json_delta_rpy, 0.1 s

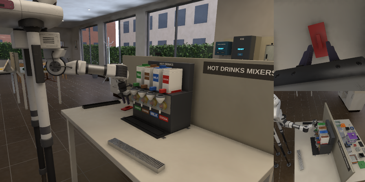R 823 173 803, 30 6 -95, 22 -98 0, 38. Base. Camera -32 -1114 1246, 59 78 -21, 80 -60 0

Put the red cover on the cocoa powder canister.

{"arm": {"position": {"x": 3.5, "y": 1.5, "z": -12.0}, "grip": 0.00}}
